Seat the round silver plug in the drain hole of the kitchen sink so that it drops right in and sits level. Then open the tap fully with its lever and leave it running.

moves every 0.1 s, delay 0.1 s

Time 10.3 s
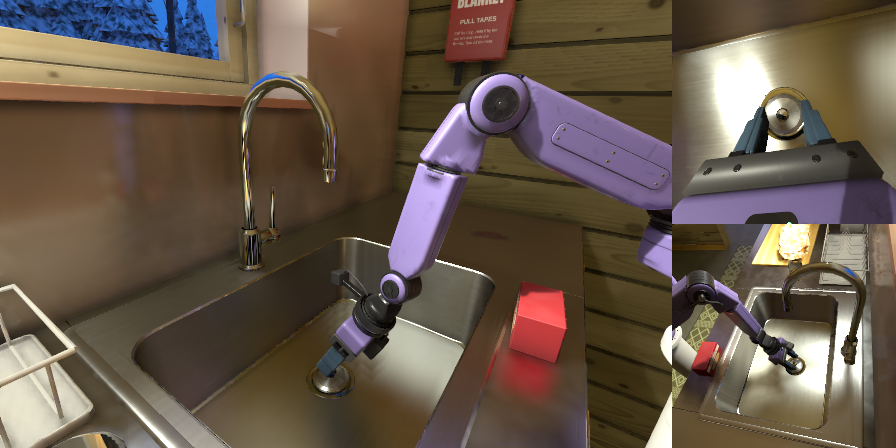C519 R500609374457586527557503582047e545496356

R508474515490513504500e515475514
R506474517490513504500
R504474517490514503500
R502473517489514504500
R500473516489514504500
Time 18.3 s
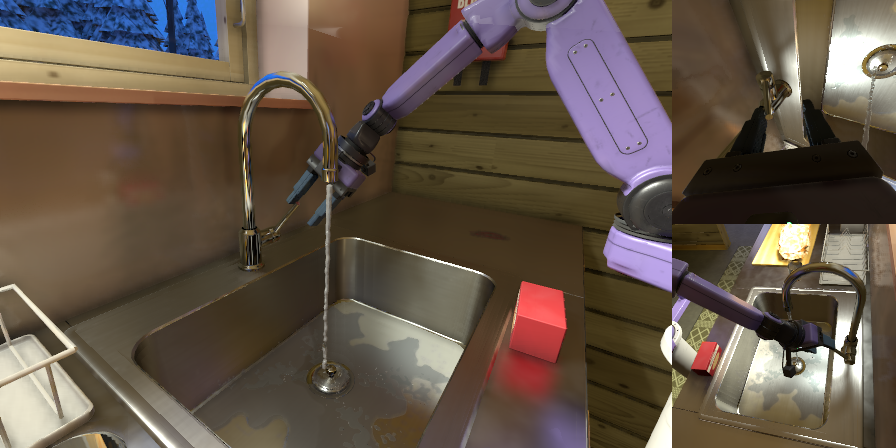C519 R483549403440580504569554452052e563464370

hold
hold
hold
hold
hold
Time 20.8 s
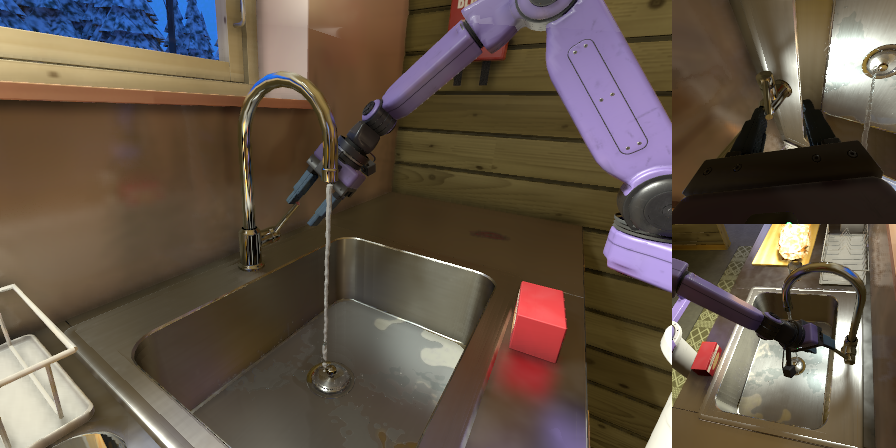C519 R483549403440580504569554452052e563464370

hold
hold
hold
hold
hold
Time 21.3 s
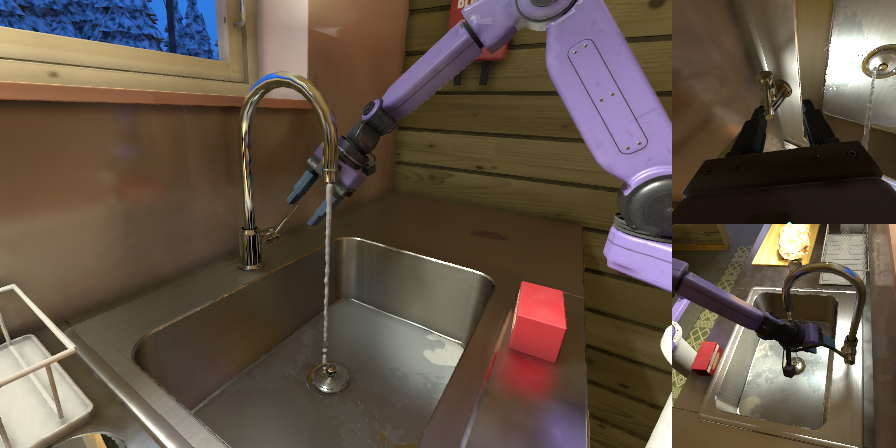C519 R483549403440580504569554452052e563464370

hold
hold
hold
hold
hold
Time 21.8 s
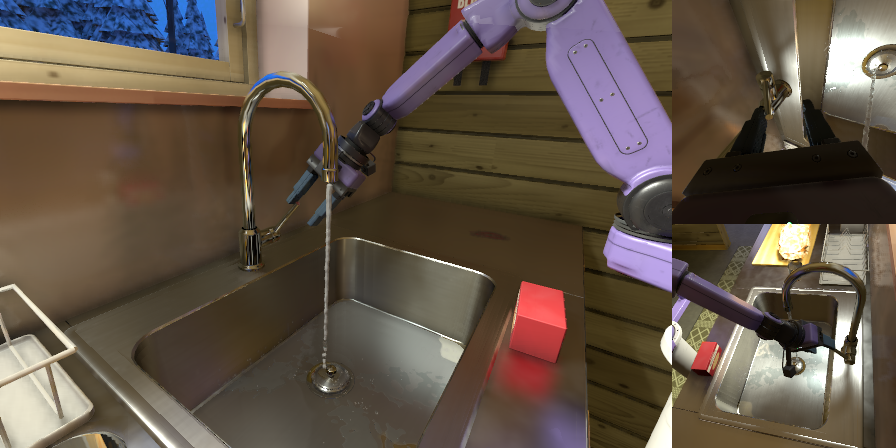C519 R483549403440580504569554452052e563464370

hold
hold
hold
hold
hold
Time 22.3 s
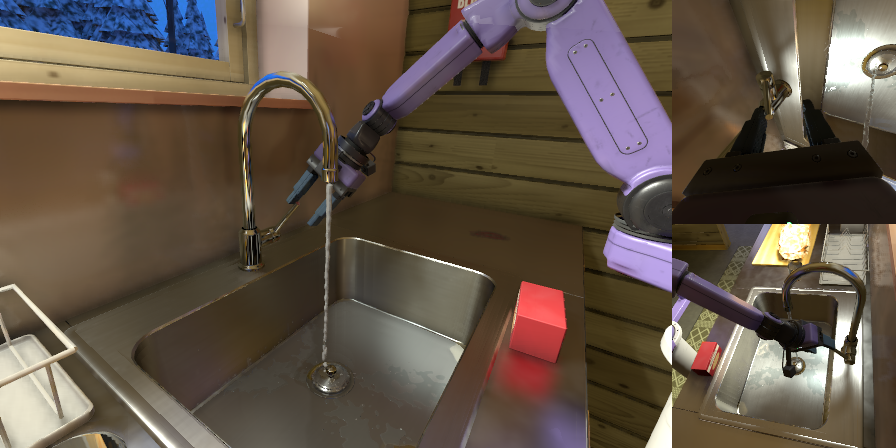C519 R483549403440580504569554452052e563464370

hold
hold
hold
hold
hold
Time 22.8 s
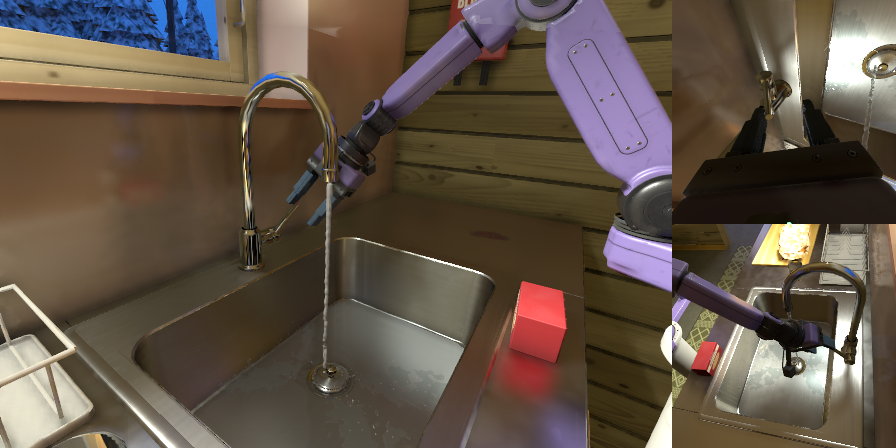C519 R483549403440580504569554452052e563464370

hold
hold
hold
hold
hold
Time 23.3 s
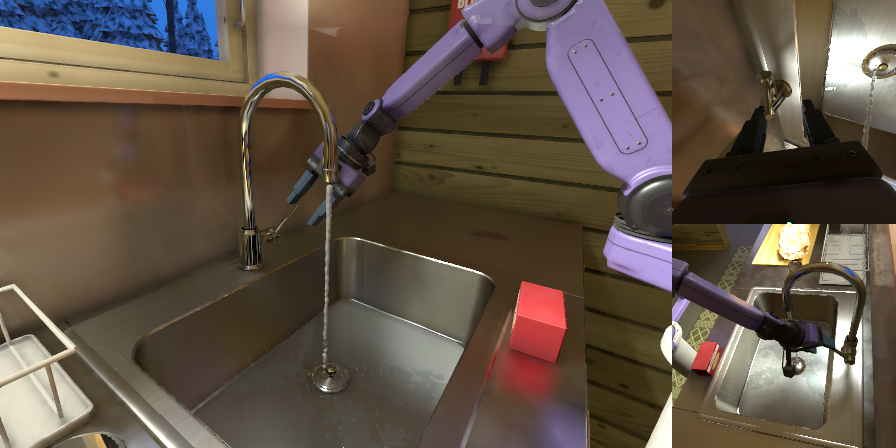C519 R483549403440580504569554452052e563464370

hold
hold
hold
hold
hold
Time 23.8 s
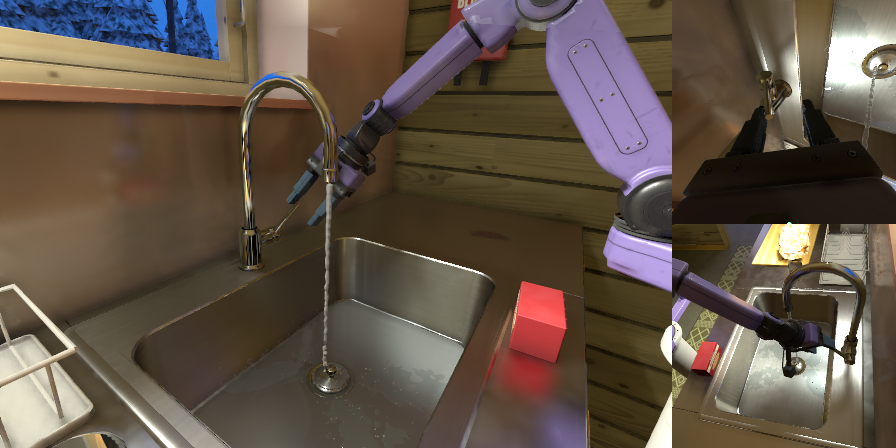C519 R483549403440580504569554452052e563464370

hold
hold
hold
hold
hold
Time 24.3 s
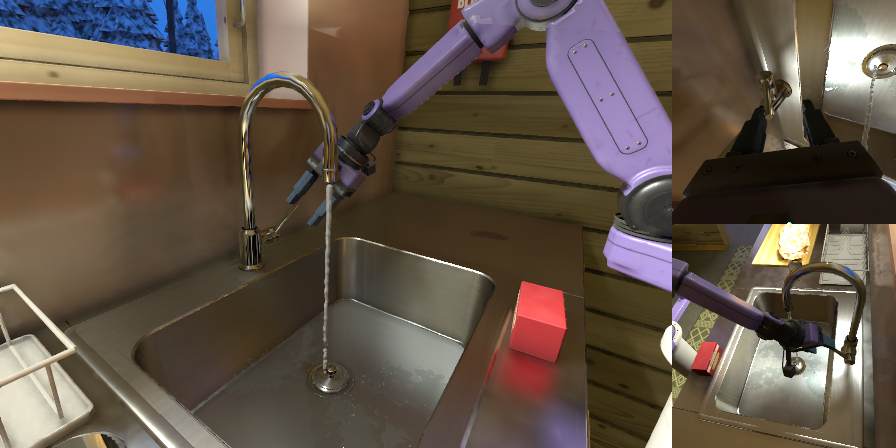C519 R483549403440580504569554452052e563464370

hold
hold
hold
hold
hold
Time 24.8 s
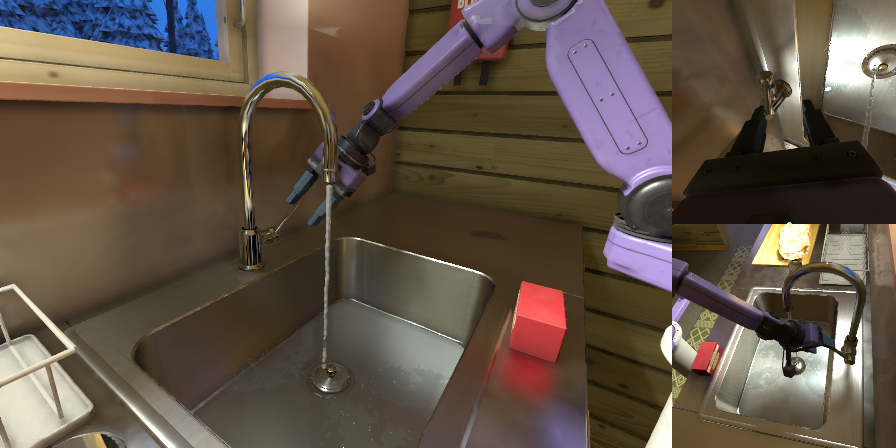C519 R483549403440580504569554452052e563464370

R510513492
R508508494
R507499497
R508488501497499495540
R517477503497500496540
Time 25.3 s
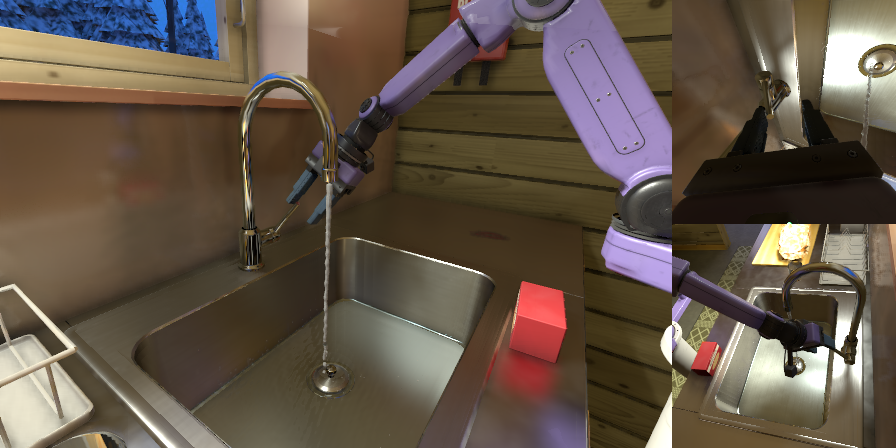C519 R484548403443582502571551451049e563464370

R525469505497500496540
R532470506497500495540
R535473507497500495536
R529481505497500496500
R518488503497500497500
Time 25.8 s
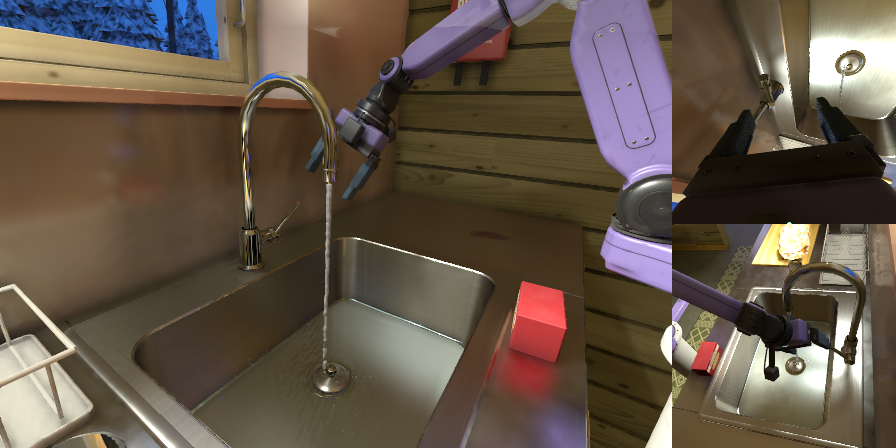C519 R498533407450586498575542449087e573458367

R508494502
hold
R500500500
hold
hold
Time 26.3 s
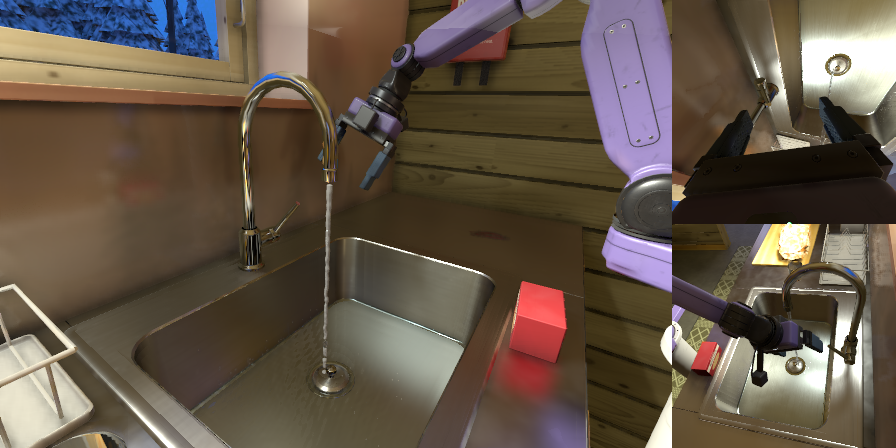C519 R503530408452588495576539448094e576457366

hold
hold
hold
hold
hold
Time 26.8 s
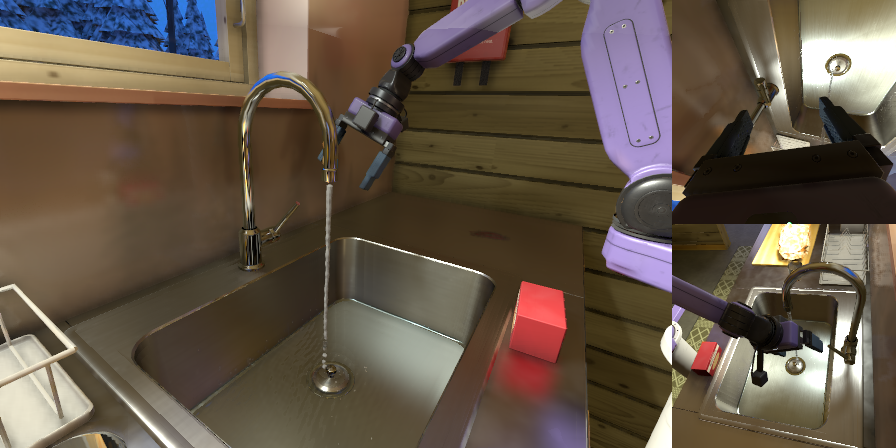C519 R503530408452588495576539448094e576457366

hold
hold
hold
hold
hold
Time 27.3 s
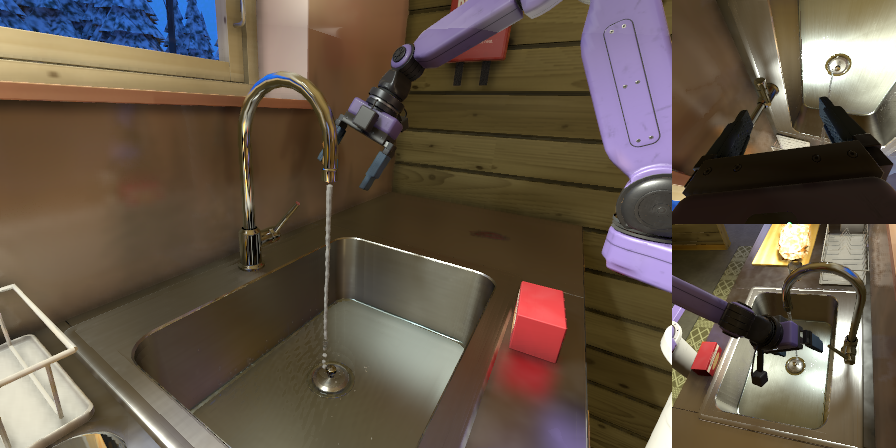C519 R503530408452588495576539448094e576457366

hold
hold
hold
hold
hold
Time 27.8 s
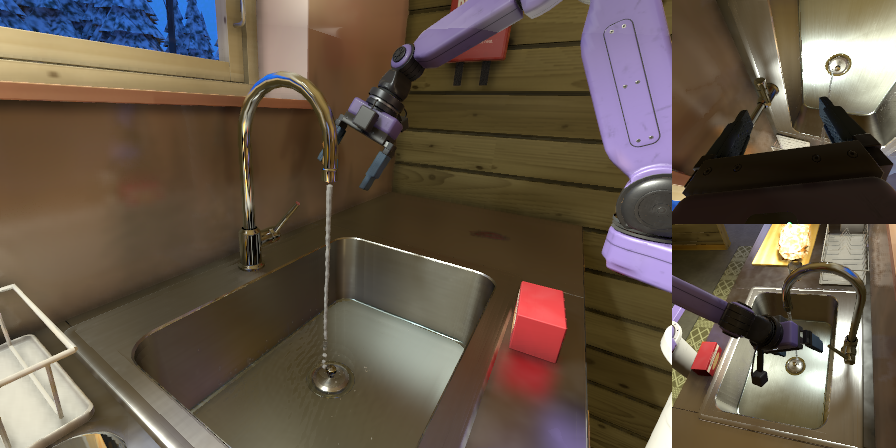C519 R503530408452588495576539448094e576457366

hold
hold
hold
hold
hold
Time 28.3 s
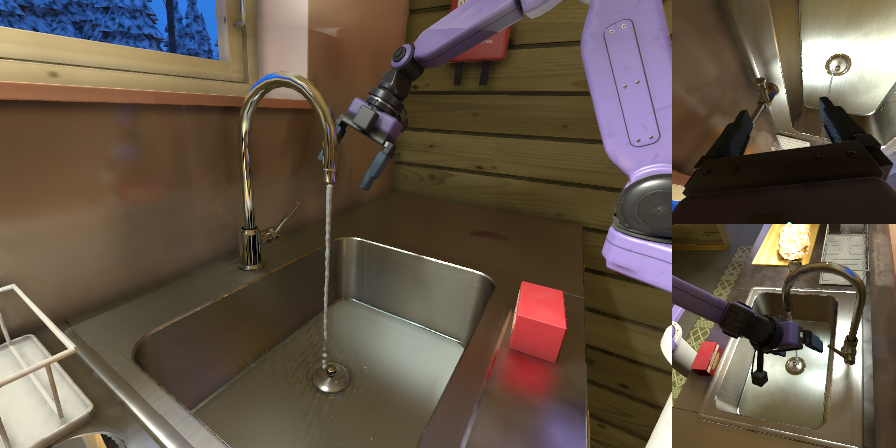C519 R503530408452588495576539448094e576457366

hold
hold
hold
hold
hold
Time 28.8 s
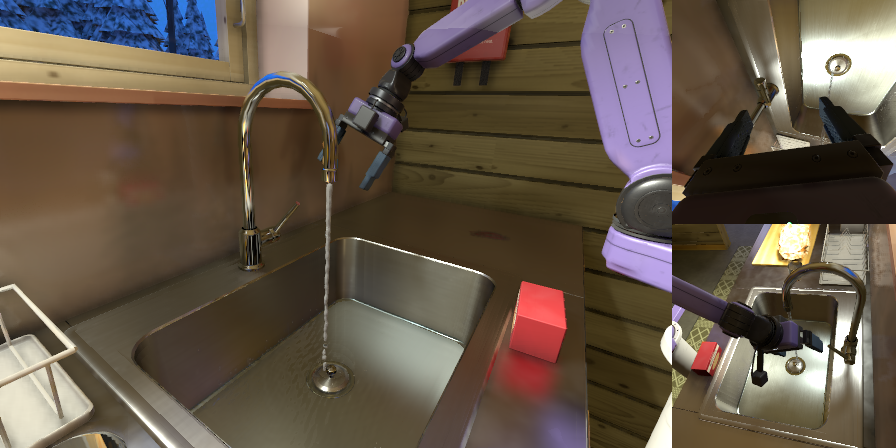C519 R503530408452588495576539448094e576457366

done
